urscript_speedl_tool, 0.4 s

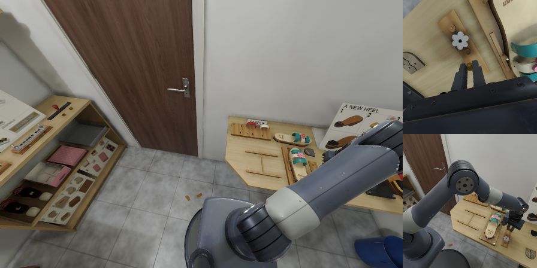R 669 693 299, 0 100 0, -90 0 43, 14. Base. Camera 760, 0 79 61, 100 0 0

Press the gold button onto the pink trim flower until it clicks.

speedl(in_tool([-0.037, 0.139, -0.146, -0.01, 0.00, -0.29]), a=5)
rq_move(255)
set_base([0.000, 0.000, 0.000])
